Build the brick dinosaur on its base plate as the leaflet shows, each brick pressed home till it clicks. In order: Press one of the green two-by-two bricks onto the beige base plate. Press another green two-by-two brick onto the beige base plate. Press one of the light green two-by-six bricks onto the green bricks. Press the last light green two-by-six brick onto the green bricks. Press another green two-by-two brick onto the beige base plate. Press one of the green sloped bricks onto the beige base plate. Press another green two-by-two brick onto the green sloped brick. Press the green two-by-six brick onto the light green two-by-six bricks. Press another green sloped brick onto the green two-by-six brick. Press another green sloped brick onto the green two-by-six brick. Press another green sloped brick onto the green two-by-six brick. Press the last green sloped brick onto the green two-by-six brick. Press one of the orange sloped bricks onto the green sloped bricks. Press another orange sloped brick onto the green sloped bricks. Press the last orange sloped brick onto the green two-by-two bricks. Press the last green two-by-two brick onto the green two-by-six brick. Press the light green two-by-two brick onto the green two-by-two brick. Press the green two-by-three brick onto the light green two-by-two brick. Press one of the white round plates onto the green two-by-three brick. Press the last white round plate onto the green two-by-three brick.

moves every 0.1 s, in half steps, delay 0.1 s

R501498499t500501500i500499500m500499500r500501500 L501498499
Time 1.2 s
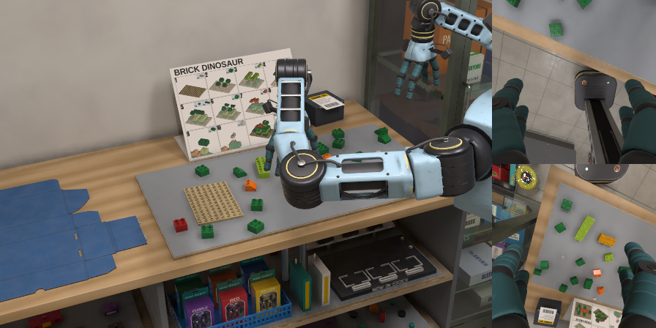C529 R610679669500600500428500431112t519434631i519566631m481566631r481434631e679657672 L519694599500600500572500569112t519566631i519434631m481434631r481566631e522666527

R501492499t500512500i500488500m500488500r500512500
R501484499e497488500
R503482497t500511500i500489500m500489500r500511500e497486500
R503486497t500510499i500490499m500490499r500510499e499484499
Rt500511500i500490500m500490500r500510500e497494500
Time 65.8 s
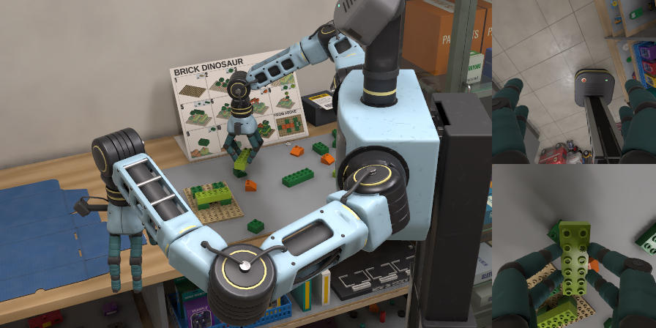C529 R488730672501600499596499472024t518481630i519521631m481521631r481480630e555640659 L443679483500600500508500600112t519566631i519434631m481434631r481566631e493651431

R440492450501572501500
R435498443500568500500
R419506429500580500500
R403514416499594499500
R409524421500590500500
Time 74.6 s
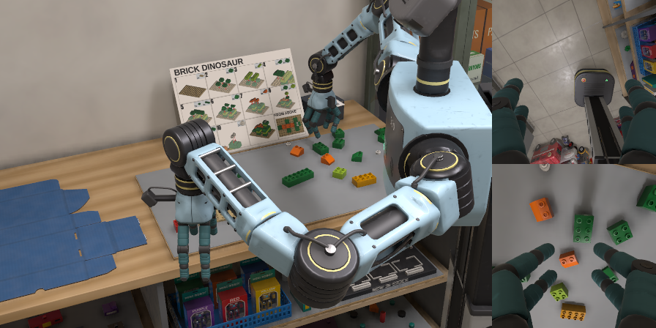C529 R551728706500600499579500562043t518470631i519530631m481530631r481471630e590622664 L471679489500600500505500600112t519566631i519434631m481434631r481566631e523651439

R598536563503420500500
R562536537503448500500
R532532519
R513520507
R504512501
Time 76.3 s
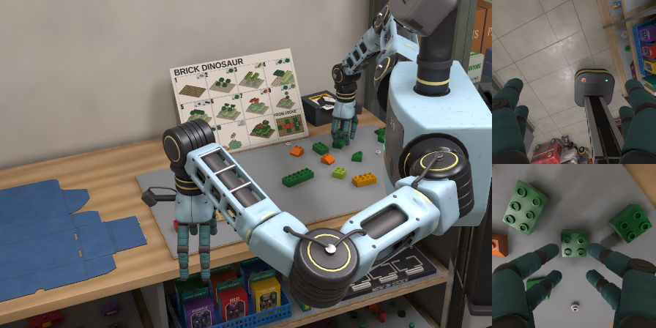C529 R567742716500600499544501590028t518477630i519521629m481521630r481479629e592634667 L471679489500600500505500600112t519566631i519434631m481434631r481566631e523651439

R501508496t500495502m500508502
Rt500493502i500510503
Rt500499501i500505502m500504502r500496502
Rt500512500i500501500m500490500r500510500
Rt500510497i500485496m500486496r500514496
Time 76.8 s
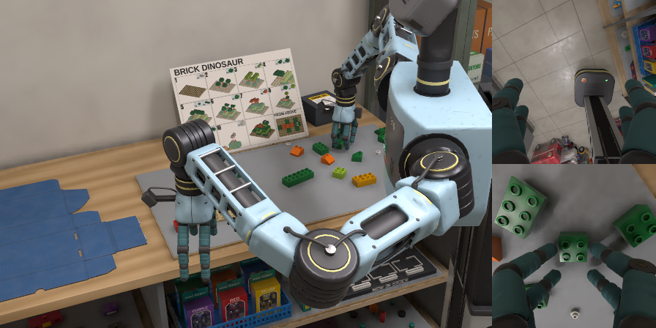C529 R567745716501600500543500590036t518474631i519526631m481524631r481476631e591636667 L471679489500600500505500600112t519566631i519434631m481434631r481566631e522651439

Rt500505500i500493500m500495500r500505500
Ri500499500m500496501r500504501
Rt500514496i500485495m500487496r500513496
Rt500526488i500467484m500470483r500530483
Rt500533480i500454470m500460469r500539469
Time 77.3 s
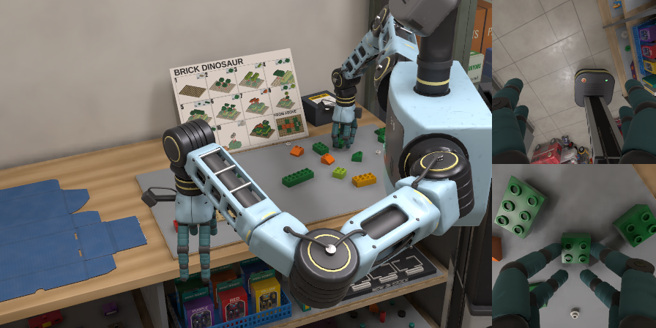C529 R567745716501600500543500590027t518481631i519524631m481513630r481487630e591635667 L471679489500600500505500600112t519566631i519434631m481434631r481566631e523651439

Rt500531482m500469475r500531475
Rt500531482i500452469m500469475r500531475
Rt500530483
hold
hold
hold
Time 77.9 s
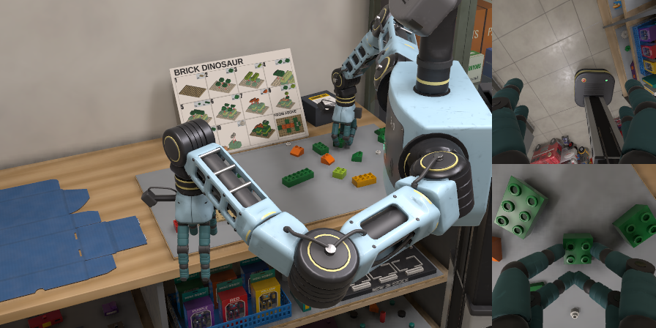C529 R567745716501600500543500590024t518484630i519524631m481505627r481495626e591635667 L471679489500600500505500600112t519566631i519434631m481434631r481566631e523651439

Re510506499
hold
Re521510496
hold
R500488497e523508497
R501476496
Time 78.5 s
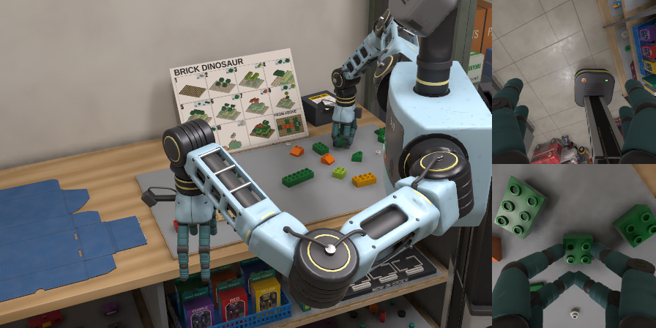C529 R567745716501600500543500590024t518484630i519524631m481505627r481495626e593637667 L471679489500600500505500600112t519566631i519434631m481434631r481566631e522651439

R487454484500504500500
R471434467500508500500
R443416439500514500500
R416404412501520499500
R392406387501526499500
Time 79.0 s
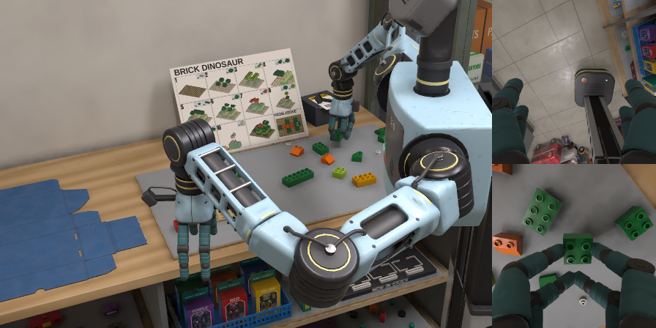C529 R565738713501600500545499589024t518484630i519524631m481505627r481495626e599631665 L471679489500600500505500600112t519566631i519434631m481434631r481566631e522651439

R377414374501530499500
R371436369500532500500e484482498
R371458366500532500500
R370478365499532501500
R370490365500532500500
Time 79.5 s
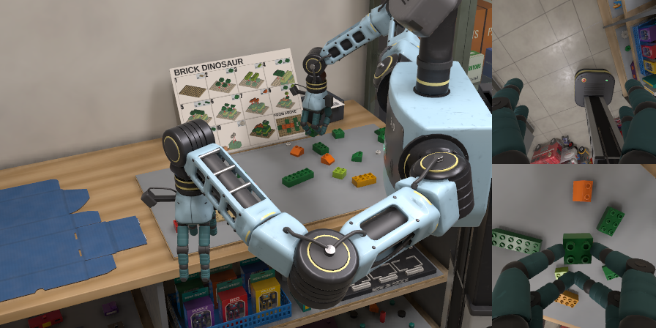C529 R543722691502600501561498579024t518484630i519524631m481505627r481495626e598623663 L471679489500600500505500600112t519566631i519434631m481434631r481566631e522652439

R370496365500532500500
R370498365500532500500
R371498366499532501500t501530484i499452468
R371498366499534501500
R371498366501534501500
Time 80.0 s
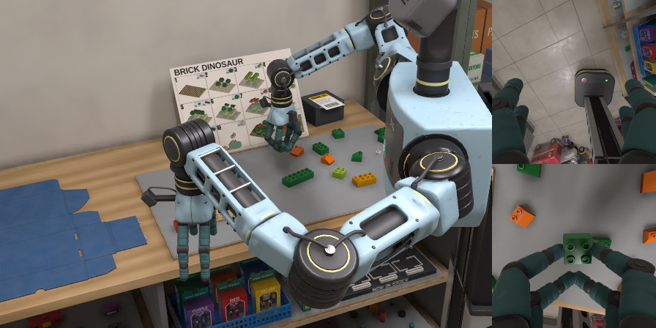C529 R515720663503600501577497563024t518484630i519524631m481505627r481495626e584638668 L471679489500600500505500600112t519566631i519434631m481434631r481566631e522651439

R371500366501534501500e366638466
R370510365501532501500e356620445
R370524365503532500500e351598425
R378538370503530500500
R389548382503526500500
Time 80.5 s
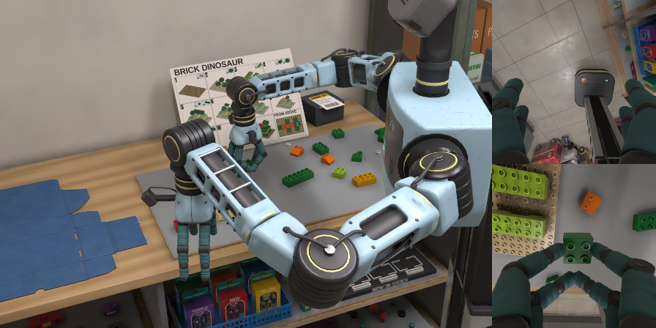C529 R489722637504600500590496544024t519484630i519524631m481505627r481495626e559664662 L471679489500600500505500600112t519566631i519434631m481434631r481566631e523651439

R416548409501520501500
R445542439
R472530469501508504500
R489516486
R497506494500502503500
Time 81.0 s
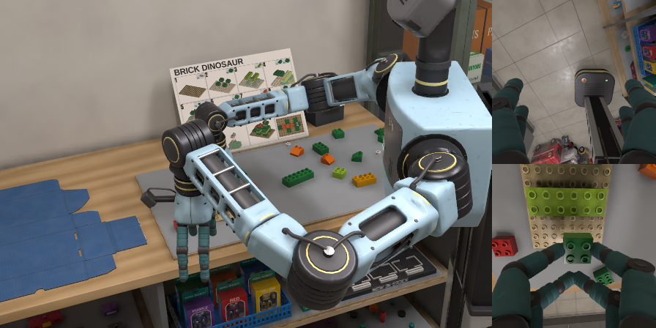C529 R473730619505600501595495532024t519484630i519524631m481505627r481495626e542673648 L471679489500600500505500600112t519566631i519434631m481434631r481566631e523651439

R501502499
hold
hold
hold
hold
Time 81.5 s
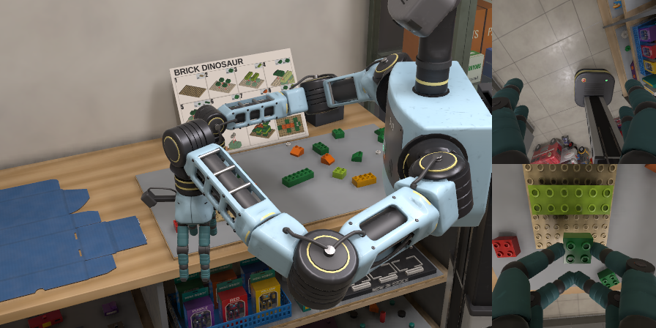C529 R472731619504600501595496531024t519484630i519524631m481505627r481495626e541674647 L471679489500600500505500600112t519566631i519434631m481434631r481566631e523651439

R504500501
R503500503
hold
hold
Rt499529485i500452467
hold
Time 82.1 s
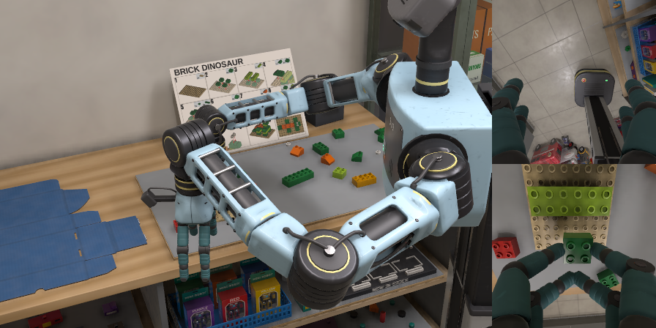C529 R472731619504600501595496531024t519484630i519524631m481505627r481495626e541674647 L471679489500600500505500600112t519566631i519434631m481434631r481566631e523651439

hold
R494508511500496497500
R487518521500494497500
R486528520
R491530514
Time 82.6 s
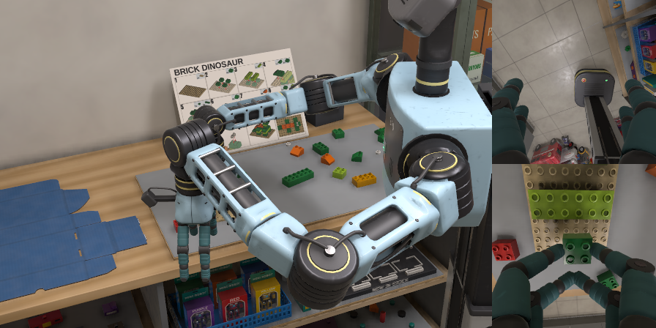C529 R471732621505600501595495532024t518484630i519524631m481505627r481495626e541674646 L471679489500600500505500600112t519566631i519434631m481434631r481566631e523651439

R497532506
R501532501500500500500
R501532501
R501530504
R501524504
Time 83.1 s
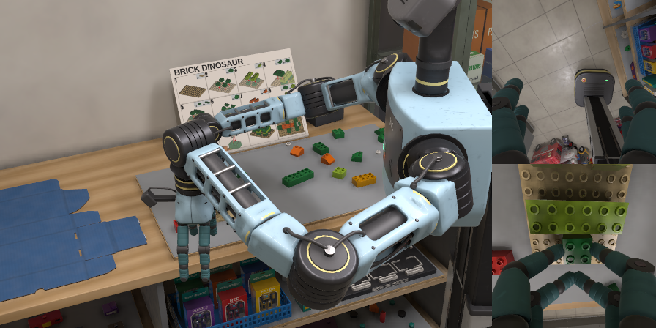C529 R470739622506600500594494533024t518484630i519524631m481505627r481495626e540675644 L471679489500600500505500600112t519566631i519434631m481434631r481566631e523651439

R501518504
R501514501
R503512500
R503514500
R503518500
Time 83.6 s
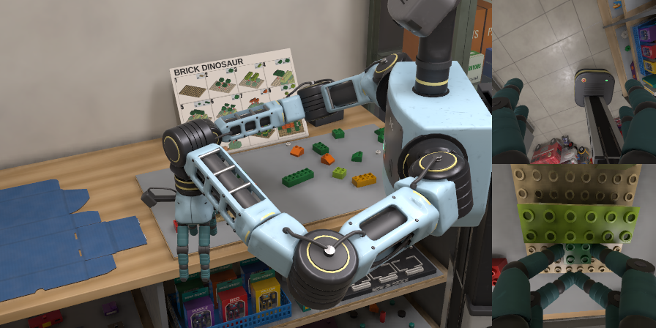C529 R469743623506600500594494533024t518484630i519524631m481505627r481495626e540676644 L471679489500600500505500600112t519566631i519434631m481434631r481566631e523651439

R501522501
R501524501
R501524501t501531482i500453469
hold
hold
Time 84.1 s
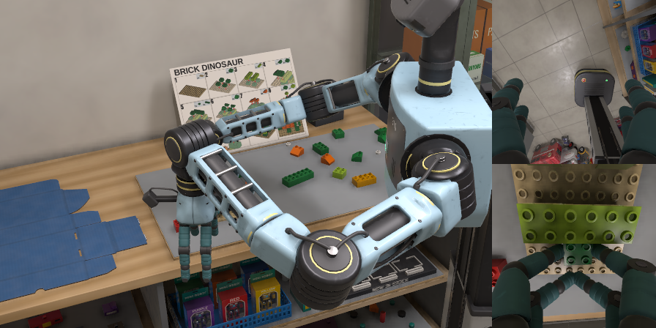C529 R469743623505600502594495533024t518485629i519525631m481505627r481495626e539677643 L472679488500600500505500600112t519566631i519434631m481434631r481566631e523651439

hold
hold
R506508503
R506498503
R506492503
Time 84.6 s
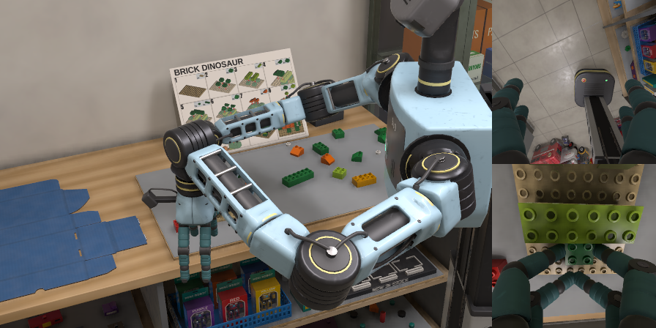C529 R469743623505600502594494533024t519486628i519526631m481505627r481495626e539677643 L472679488500600500505500600112t519566631i519434631m481434631r481566631e522651439

R504488501
R506488500
hold
hold
hold
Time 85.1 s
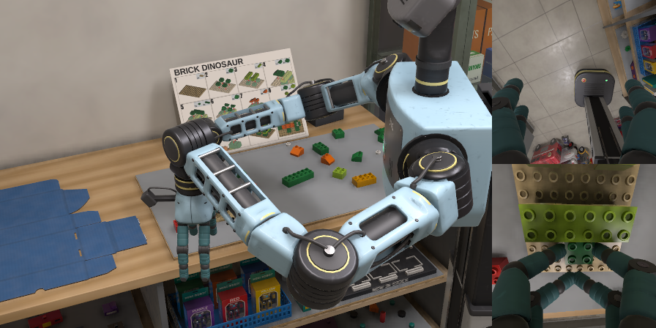C529 R469742623506600501594494533024t519486629i519526631m481505627r481495626e540676644 L471679489500600500505500600112t519566631i519434631m481434631r481566631e523651439

hold
hold
hold
R500500500499500499500
R497502500
R496504499
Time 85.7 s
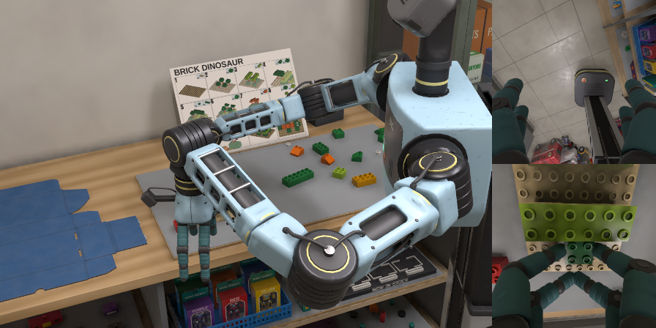C529 R470742623506600500594494533024t519486629i519526631m481505627r481495626e540676644 L471679489500600500505500600112t519566631i519434631m481434631r481566631e523651439

R499504499
R500506500
R503510500
R503514500
R503518500500500500500
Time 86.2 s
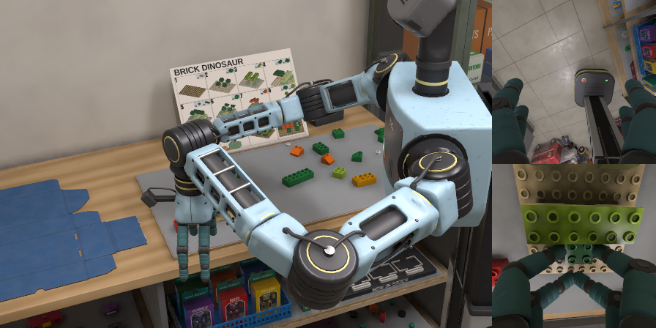C529 R469743623507600500594494533024t519486629i519526631m481505627r481495626e539676643 L471679489500600500505500600112t519566631i519434631m481434631r481566631e523651439

R500520500
R501522501
hold
R501516501
R501516501499500499500
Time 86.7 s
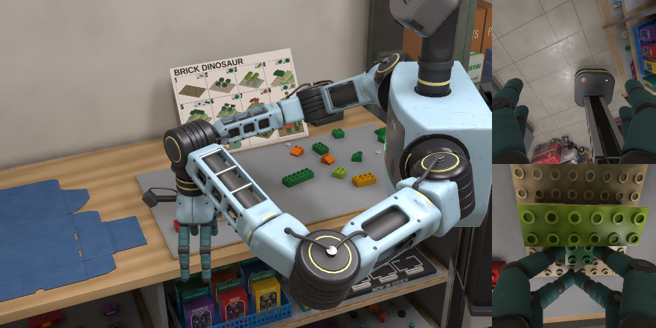C529 R469744623506600501594494533024t519486629i519526631m481505627r481495626e538677642 L472679489500600500505500600112t519566631i519434631m481434631r481566631e523651439

hold
hold
hold
R501508501t500515494i500471490m500483490r500517490
R503504500499500501500t500499500i500499500m500499500r500499500
R503500500t500498500i500502500m500502500r500498500
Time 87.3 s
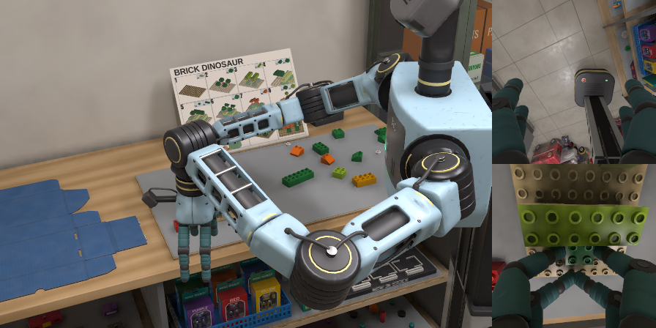C529 R469744623507600501594493533024t519486628i519526631m481505627r481495626e538677641 L472679488500600500505500600112t519566631i519434631m481434631r481566631e522651439

R503498500t500496500i500504500m500504500r500496500
R503498500500500500500t500489502i500508500m500516502r500485502
R503494500t500485503i500508500m500518503r500483503
R503482500t500483503i500505500m500517503r500483503
R503466500t500491501i500498500m500511502r500489502
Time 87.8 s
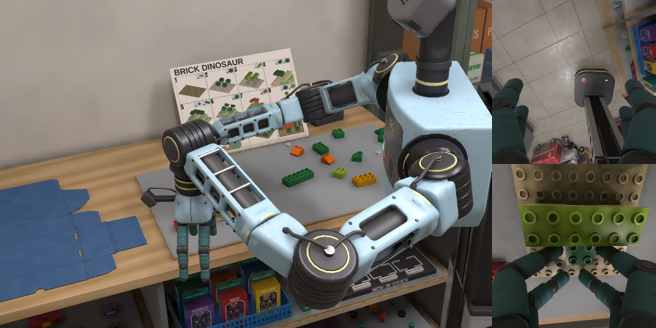C529 R469744623506600502594493533041t519477630i519534631m481517629r481483629e538677642 L471679489500600500505500600112t519566631i519434631m481434631r481566631e523651439

R503442500t500499500i500494500m500507501r500493501
R504422501t500502500m500505501r500495501
R514412509
R532416521500496500500
R567436546500494500500
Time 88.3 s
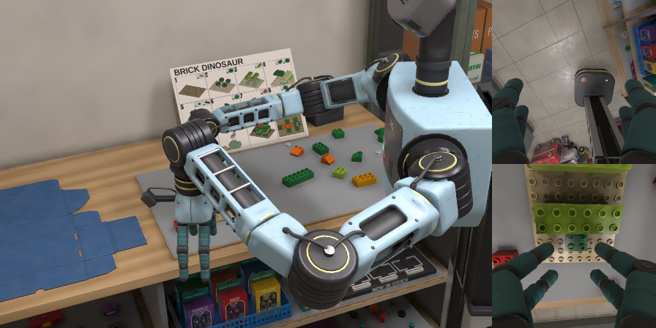C529 R469733623506600502594494533045t519470631i519531631m481529631r481471631e539673645 L471679489500600500505500600112t519566631i519434631m481434631r481566631e523651439

R600458570499490501500r500499500
R631480593497488500500
R648490605497486500500
R657496612499486499500
R660498612500486500500
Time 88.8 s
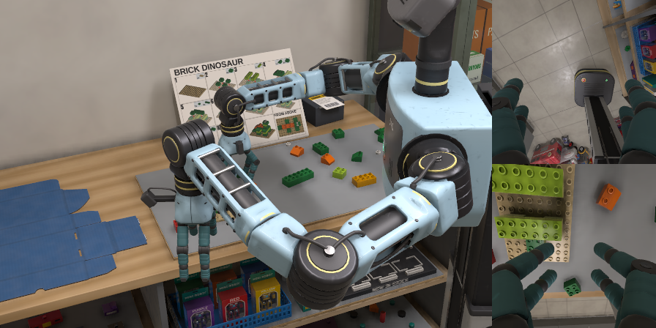C529 R487725637504600501592496538044t519470631i519530631m481529631r481470631e557665661 L471679489500600500505500600112t519566631i519434631m481434631r481566631e523651439

R662498613500486500500
R662498613499484499500
R662496613499484499500
R662496613499486499500
R660496615499486501500
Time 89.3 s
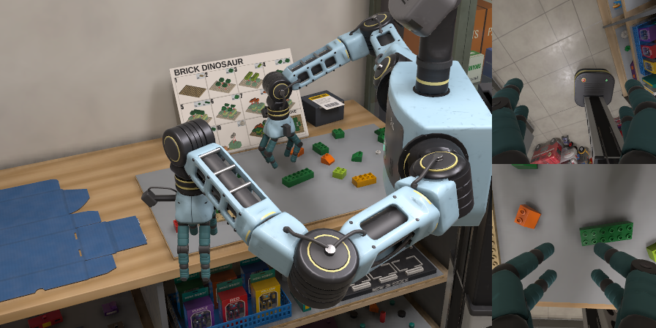C529 R514725657503600502588496547044t519470631i519530631m481529631r481470631e585638668 L471679489500600500505500600112t519566631i519434631m481434631r481566631e523651439

R660496615499486501500e578406460
R660496615500486503500e572432460
R660496615501486501500e567454462
R660496615501486501500e563474467
R660496615500486500500e560490472
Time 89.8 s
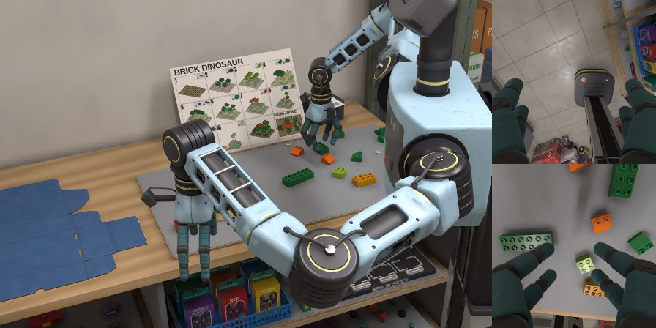C529 R548725682502600500583498556044t519470631i519530631m481529631r481470631e600619661 L471679489500600500505500600112t519566631i519434631m481434631r481566631e523651439

R660498615500486500500e557510481
R662504613500486500500
R660518612500486500500
R657532609501484501500
R646548600501486501500
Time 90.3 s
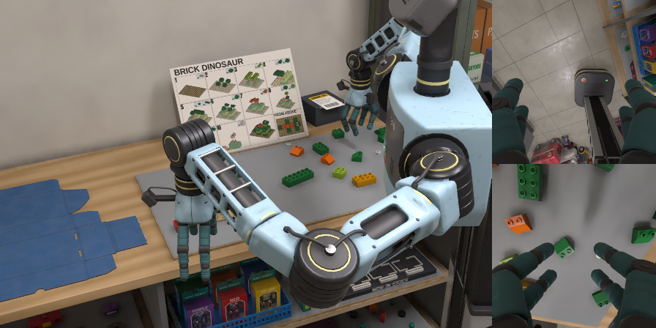C529 R579726705501600500577500564044t519470631i519530631m481529631r481470631e611621657 L471679489500600500505500600112t519566631i519434631m481434631r481566631e522651439

R629556589501486501500
R596552566
R560540542501492499500
R530524521
hold
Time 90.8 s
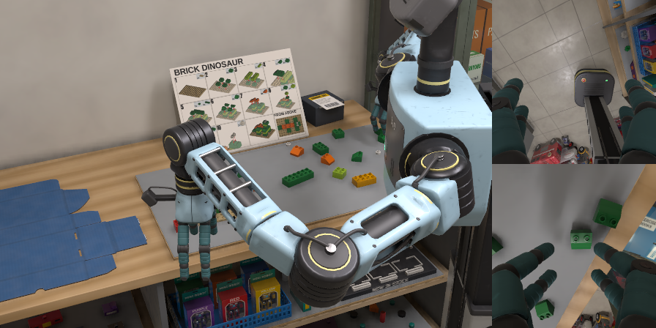C529 R602736722499600499572502569044t519470631i519530631m481529631r481470631e613636661 L472679489500600500505500600112t519566631i519434631m481434631r481566631e522651439

hold
hold
R501500499
hold
R501502499
R501512496501500499500
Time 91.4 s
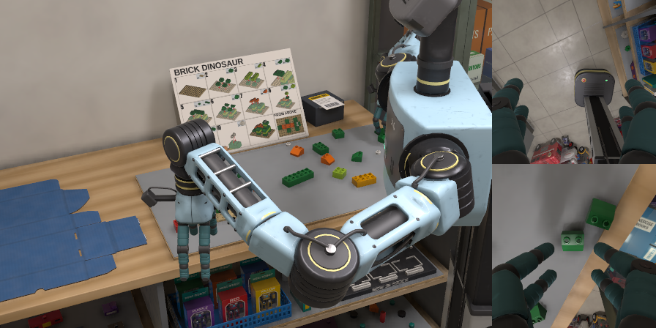C529 R604737723500600499571501570044t519470631i519530631m481529631r481470631e612638661 L471679489500600500505500600112t519566631i519434631m481434631r481566631e522651439

R503526492t500501500i500499500m500499500r500501500
R503536492t500505499i500492499m500492499r500507499
R503538494t500504500i500496500m500497500r500504500
R501530499t500510498i500484496m500484496r500515496
R501520499t500500501i500499500m500499500r500501500
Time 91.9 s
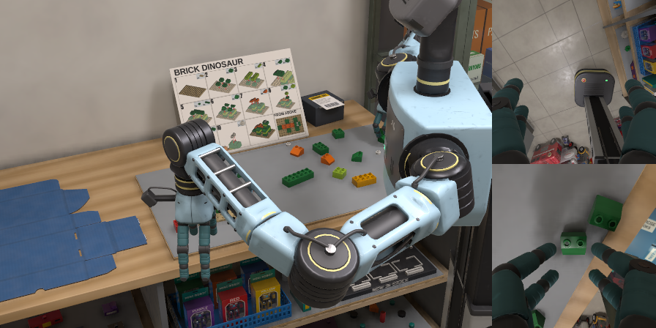C529 R604742722500600500571500570036t519474631i519526631m481525631r481474631e611640662 L471679489500600500505500600112t519566631i519434631m481434631r481566631e522651439

Ri500502501m500502501r500498501
hold
hold
Rt500507500i500494500m500494500r500506500
Rt500506499i500495499m500494499r500505499
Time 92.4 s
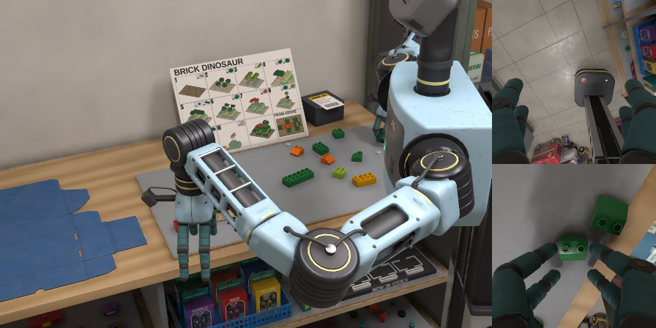C529 R604745722500600500571500570035t519474631i519525631m481525631r481475631e610642663 L471679489500600500505500600112t519566631i519434631m481434631r481566631e522651439

Rt500514496i500478493m500478493r500521493
R503500497t500501500i500499500m500494500r500505500
Rm500497501r500503501
Rm500502503r500499503
Rt500513496i500481494m500487495r500513495
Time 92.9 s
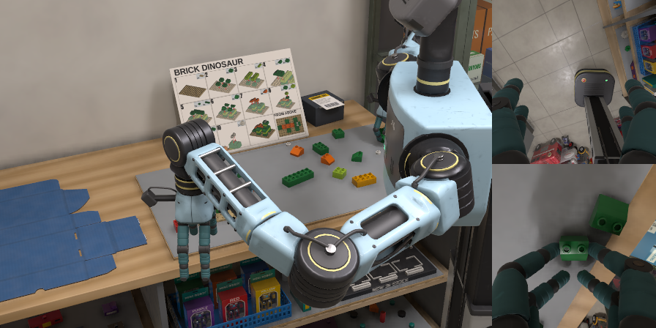C529 R604745722500600500571500570029t519478631i519523631m481513630r481486630e610642663 L471679489500600500505500600112t519566631i519434631m481434631r481566631e522651439

Rt500525489i500464482m500469481r500531482
Rt500533481i500453468m500460468r500539469
R501498499t500531482m500468473r500531474
Rt500532483i500453467m500468474r500532475
Rt499531484
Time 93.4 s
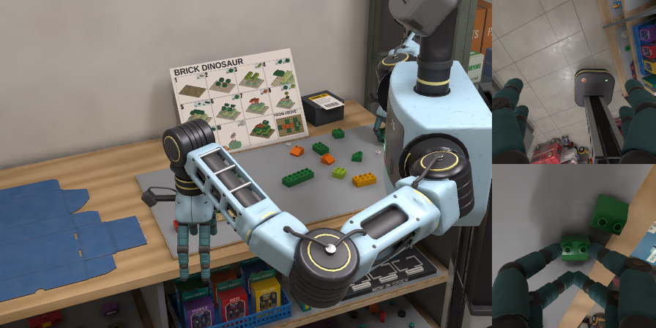C529 R604745722500600500571500570024t519481630i519522631m481504627r481495626e610642663 L471679489500600500505500600112t519566631i519434631m481434631r481566631e522651439

hold
hold
hold
hold
R501498496
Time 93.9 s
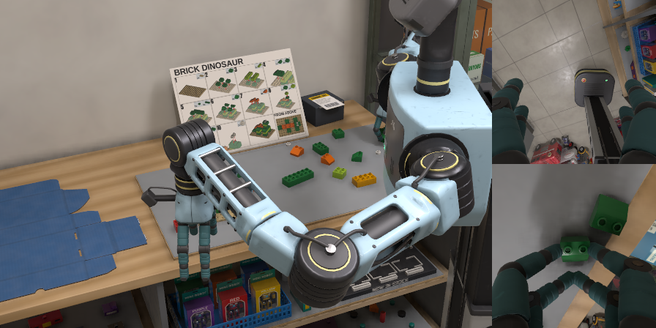C529 R604745722501600500571500570024t518481630i519522631m481504627r481495627e610642663 L471679489500600500505500600112t519566631i519434631m481434631r481566631e522651439

hold
hold
R500498497
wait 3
R501484496
R500468494
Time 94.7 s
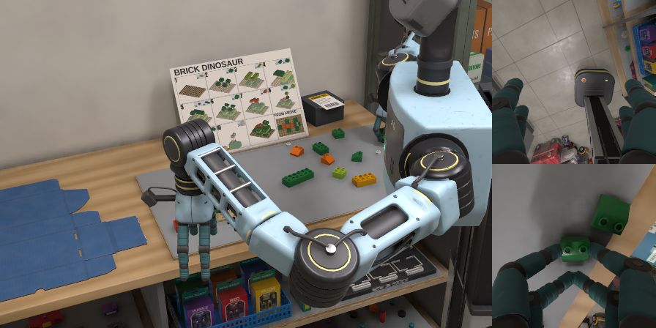C529 R604745722501600500571500570024t518481630i519522631m481504627r481495627e610642663 L471679489500600500505500600112t519566631i519434631m481434631r481566631e522651439

R496442490501502499500
R485422484
R455410463500504500500e523422475
R423410441500508500500e517412469
R390428417500510500500
